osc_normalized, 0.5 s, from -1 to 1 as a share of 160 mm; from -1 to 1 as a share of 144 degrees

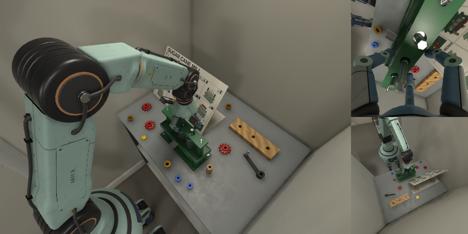R 450 76 1026, -3 -2 -100, 100 -1 -3, 74, tips 0 -46 146, 38 23 146, -38 23 146. Base. Camera 193 -245 1659, 32 48 -82, 77 -63 -7

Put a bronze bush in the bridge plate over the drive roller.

[-0.074, -0.007, 0.309, 0.000, 0.000, 0.003, 0.31, 0.000, 0.083, 0.000, -0.068, -0.042, 0.000, 0.065, -0.037, 0.002, 0.000, 0.000, 0.000]
